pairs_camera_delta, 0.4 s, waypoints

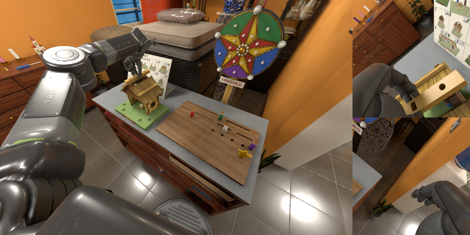R 505 -8 203, 1 68 73, 50 -64 59, 96, tips 15 -12 123, 21 106 124, 4 106 125, -13 107 122, -28 104 102. L -234 -255 705, -1 69 72, 80 44 -41, 17, tips 15 -28 124, 24 -60 125, 7 -60 125, -10 -42 56, -22 -42 51. Base. Head 20 46. Camera 607, -1 -68 -73

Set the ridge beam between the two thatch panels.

R: position x=+0 y=+0 z=+0 | L: position x=+0 y=+3 z=+3 grip=-15 thumb thumb_x=+2 thumb_y=-18 thumb_z=-5 index index_x=-1 index_y=+8 index_z=-3 middle middle_x=-1 middle_y=+10 middle_z=-4 ring ring_x=+0 ring_y=+0 ring_z=+0 little little_x=+1 little_y=+0 little_z=+0 | head pan=-0.1 tilt=-0.1
